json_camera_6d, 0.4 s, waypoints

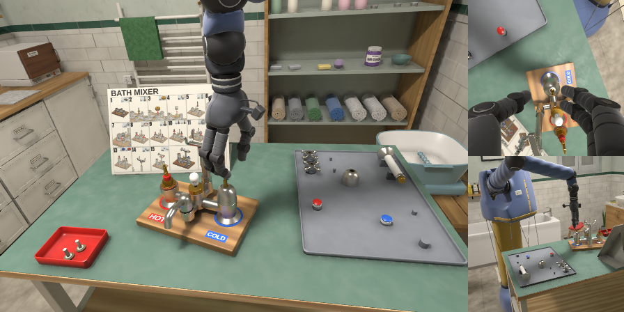R -5 12 641, 5 84 55, -62 45 -64, 54, tips 0 -39 176, 15 37 178, -15 38 178. Base. Camera 552, -6 -84 -54
{"arm": {"position": [-0.005, 0.012, 0.641], "rotation": [0.779, 0.311, -0.544, -0.625, 0.454, -0.635], "gripper": 0.054, "thumb": [0.000, -0.039, 0.176], "index": [0.015, 0.037, 0.178], "middle": [-0.015, 0.038, 0.178]}, "base": [0.000, 0.000, 0.000]}

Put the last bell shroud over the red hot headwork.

{"arm": {"position": [0.129, -0.028, 0.677], "rotation": [0.779, 0.307, -0.547, -0.625, 0.452, -0.636], "gripper": 0.054, "thumb": [0.000, -0.038, 0.176], "index": [0.015, 0.037, 0.178], "middle": [-0.015, 0.037, 0.178]}, "base": [0.000, 0.000, 0.000]}
